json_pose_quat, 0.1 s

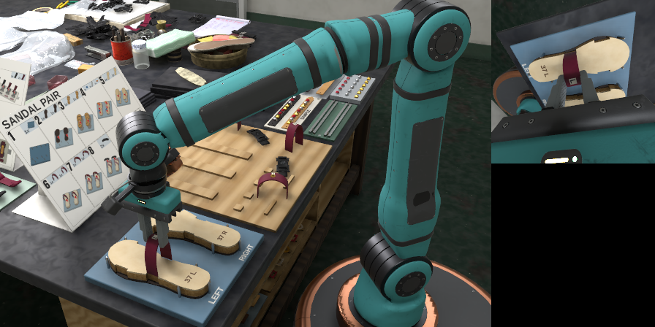R 487 377 124, 0 0 -100, 100 -2 0, 25. Camera -9 988 805, 36 -75 -55, -90 -43 -1
{"arm": {"position": [0.487, 0.377, 0.124], "rotation": [0.002, 0.713, 0.701, 0.001], "gripper": 0.025}}

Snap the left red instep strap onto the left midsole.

{"arm": {"position": [0.487, 0.377, 0.112], "gripper": 0.000}}
